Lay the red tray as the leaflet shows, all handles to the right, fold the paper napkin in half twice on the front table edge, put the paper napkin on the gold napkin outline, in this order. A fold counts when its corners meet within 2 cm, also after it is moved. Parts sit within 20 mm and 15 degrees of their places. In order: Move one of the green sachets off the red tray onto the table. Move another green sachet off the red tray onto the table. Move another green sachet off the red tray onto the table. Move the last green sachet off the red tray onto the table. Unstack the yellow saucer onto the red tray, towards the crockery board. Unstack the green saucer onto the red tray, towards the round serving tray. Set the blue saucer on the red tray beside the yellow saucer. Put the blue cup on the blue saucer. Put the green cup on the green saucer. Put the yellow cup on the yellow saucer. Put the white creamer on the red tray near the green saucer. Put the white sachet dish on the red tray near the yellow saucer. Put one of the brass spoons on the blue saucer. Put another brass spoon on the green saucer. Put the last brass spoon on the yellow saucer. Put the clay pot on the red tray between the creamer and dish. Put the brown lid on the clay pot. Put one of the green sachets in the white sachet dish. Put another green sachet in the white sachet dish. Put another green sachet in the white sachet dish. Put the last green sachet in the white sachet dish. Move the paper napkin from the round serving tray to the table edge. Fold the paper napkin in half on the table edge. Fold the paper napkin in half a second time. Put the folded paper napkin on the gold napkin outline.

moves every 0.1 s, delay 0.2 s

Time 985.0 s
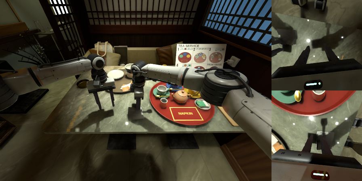C541 R504621354500600501501501400032e559542305 L456613347500600497403500477063e405540294

R530482468505500500500
R535484462506500500500 L500500500500499500500
R537489457507500500500 L508501500500500500500
R539495455507500500500 L521502500500502500500
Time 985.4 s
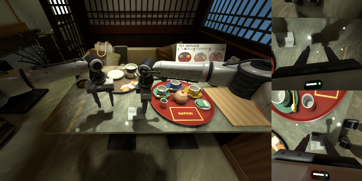C541 R515613342500600510501510400062e581534302 L456613347500600500402500482063e404540294

R539499456506500500500 L536502500500504500500e526499512
R537501458505501500500 L547502500500505500500e535498514
R532501465504501499500 L553503500500506500500e542502514
R525500472503500499500 L553503500500507500500e543504511
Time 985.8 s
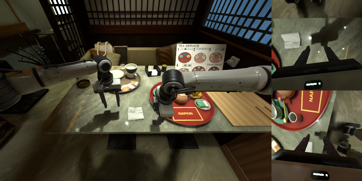C541 R532612323499598521501521402062e604531291 L470614348500600499401500488063e414540298

R515500483502500499500 L548503501500506500500e540503507
R506501493 L541502501501505499500e536501506
L532502501501504499500
L522501501
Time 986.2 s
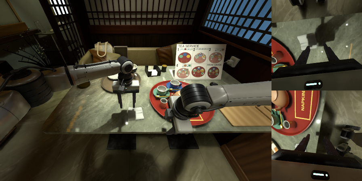C541 R539611315500597525501525403062e611531285 L492615348500600499400500497063e433541302

L513501500500501500500
R500500500 L506500500
hold
hold
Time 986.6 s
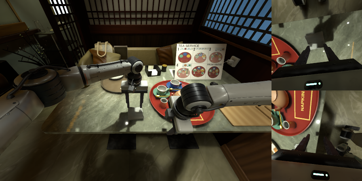C541 R539611315500597524501524403062e611531285 L498616348500600499400500499063e439541302

L500501500
L500509502500499500500
L500519503500497500500
L501523503500496500500
L502523503500496500500
